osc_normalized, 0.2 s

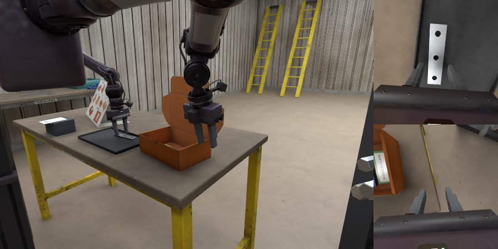R 390 -290 942, 21 0 -98, 1 -100 0, 40. L 408 314 829, 3 -10 -99, -97 -24 0, 50. Base. Camera -81 -719 1181, 65 71 -28, 74 -68 -2

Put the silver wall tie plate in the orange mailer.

[0.000, 0.000, 0.000, 0.000, 0.000, 0.000, 0.27, 0.002, 0.003, -0.061, 0.000, 0.000, 0.000, 0.10, 0.000, 0.000, 0.000]
